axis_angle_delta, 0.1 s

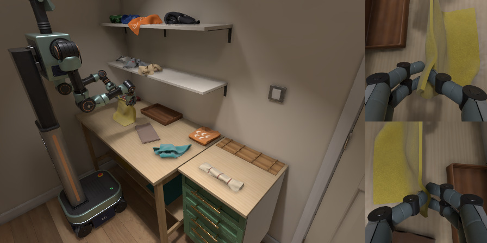R 474 -101 171, 26 51 -82, 95 1 31, 0, tips 0 -5 142, 12 7 145, -12 7 145. L 473 110 171, 27 -50 -82, -95 -1 -31, 0, tips 0 8 143, 12 -10 145, -12 -7 144. Base. Camera -255 -1495 816, 60 65 -48, 72 -69 -3

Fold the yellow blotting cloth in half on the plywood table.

right position: 1.2 0.0 -1.2; rotation: -0.71 0.71 0.00 0.7; thumb: 0.0 1.8 -1.1; index: 0.0 -1.7 -0.8; middle: 0.0 -1.4 -0.7
left position: 1.2 0.1 -1.2; rotation: 0.62 0.79 0.00 0.8; thumb: 0.0 -1.9 -1.1; index: 0.0 1.7 -0.8; middle: 0.0 1.4 -0.7
base: 0.0 0.0 0.0
